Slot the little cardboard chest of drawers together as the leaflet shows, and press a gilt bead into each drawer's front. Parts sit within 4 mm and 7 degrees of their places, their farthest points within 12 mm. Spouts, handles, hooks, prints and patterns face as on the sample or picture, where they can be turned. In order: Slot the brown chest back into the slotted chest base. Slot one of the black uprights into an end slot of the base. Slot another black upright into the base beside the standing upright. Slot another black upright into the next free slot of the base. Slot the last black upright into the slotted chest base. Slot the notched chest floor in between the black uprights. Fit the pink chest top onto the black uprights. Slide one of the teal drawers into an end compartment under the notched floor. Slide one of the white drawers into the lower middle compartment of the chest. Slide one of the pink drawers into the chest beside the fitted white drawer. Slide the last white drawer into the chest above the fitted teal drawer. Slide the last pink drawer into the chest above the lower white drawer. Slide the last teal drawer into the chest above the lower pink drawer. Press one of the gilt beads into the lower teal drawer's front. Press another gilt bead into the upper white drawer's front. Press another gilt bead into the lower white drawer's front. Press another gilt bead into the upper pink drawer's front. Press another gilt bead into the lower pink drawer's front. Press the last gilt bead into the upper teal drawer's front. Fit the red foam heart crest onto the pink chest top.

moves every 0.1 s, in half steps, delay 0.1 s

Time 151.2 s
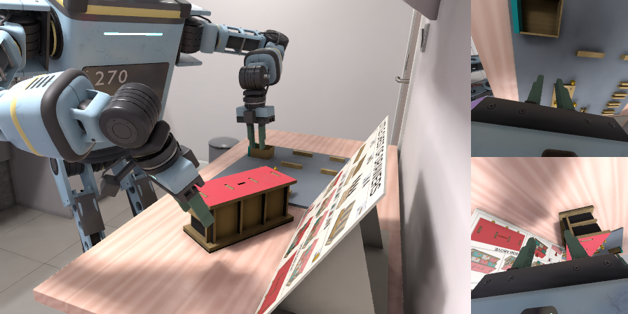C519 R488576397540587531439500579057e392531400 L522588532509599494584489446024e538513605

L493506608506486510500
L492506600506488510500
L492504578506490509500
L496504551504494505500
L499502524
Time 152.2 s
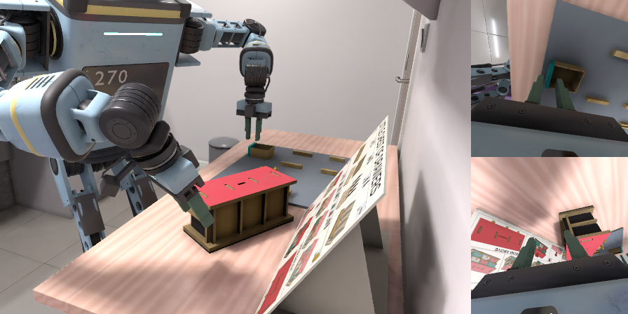C519 R488576397540587530439500579057e392531400 L520589559500600500590500456024e519504630

L500532500
L500538500
L500534500
L500518500
L500506500
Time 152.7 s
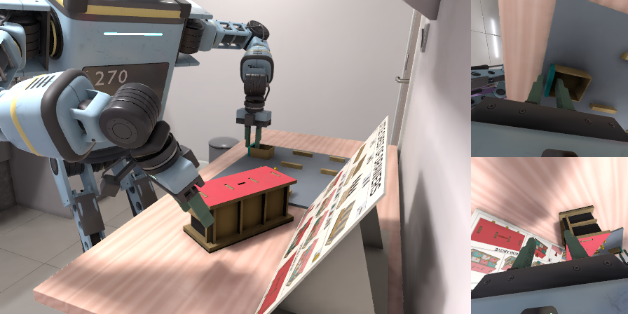C519 R488576397540587530439500579057e392531400 L520597559500600500590500456024e521506628

hold
L500500500500500500496
hold
L500500500500500500496
L500500500500500500496
L500500500500500500496
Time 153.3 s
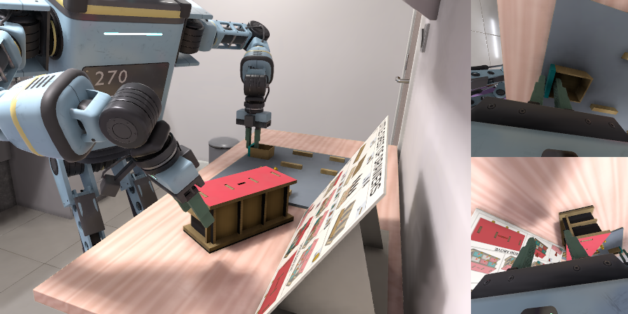C519 R488576397540587530439500579057e392531400 L520597559500600500590500456018e522506628

L500500500500500500496
L500500500500500500496
L500500500500500500497
L500500500500500500497
hold
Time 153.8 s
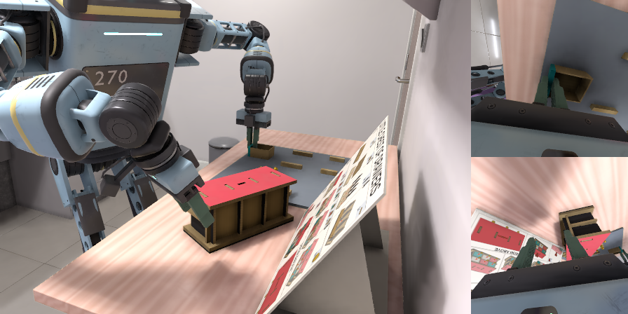C519 R488576397540587530439500579057e392531400 L520597559500600500590500456009e522506628

hold
hold
L501480497500500500497
L503460492500500500506
L516448470500504500500
L529450443500508500500
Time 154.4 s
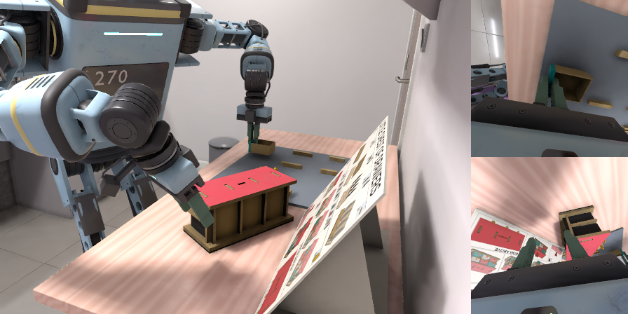C519 R488576397540587530439500579057e392531400 L520592558500600500590500456007e521505629

L542468421501512502500
L548488410500512500500
L551498405500512500500e563520413
L548498404499514498500e557512409
L543496401499514498500
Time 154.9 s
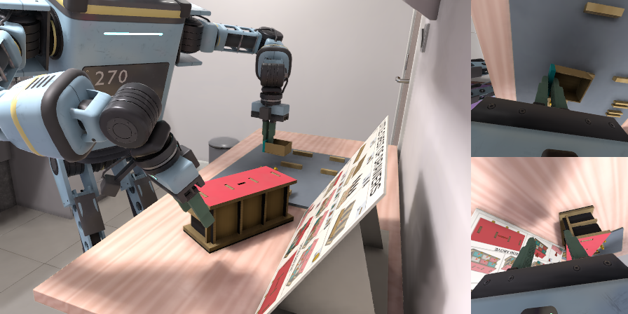C519 R488576397540587530439500579057e392531400 L532586535499600500585501447007e534511613

L530500400500514500500
L513498396500516500500
L491498396499518498500
L470496402499518498500
L450498410498516501500e513506407
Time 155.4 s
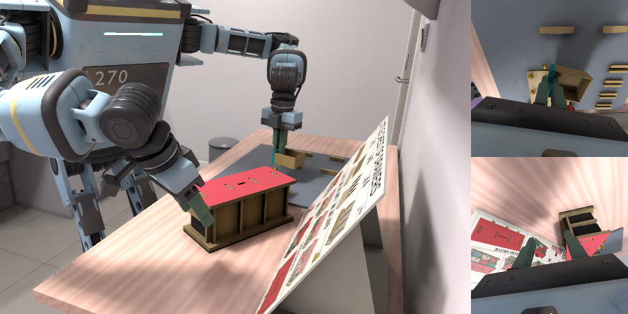C519 R488576397540587530439500579057e392531400 L536586508500600501575500434007e545514586

L432500419498514501500e507504409
L422498428499514498500
L416498434500514500500
L413498437500514500500
L416500440500512500500
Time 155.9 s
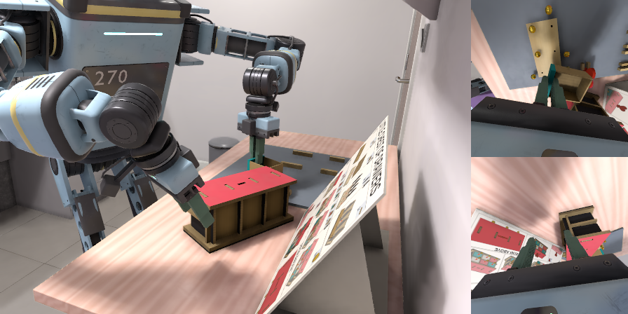C519 R488576396540587530439500579057e392531400 L516585488500600500566500425007e546517560

L422498445498512501500e481506419
L444498455498508501500
L466500468500506500500
L485500484
L496500495
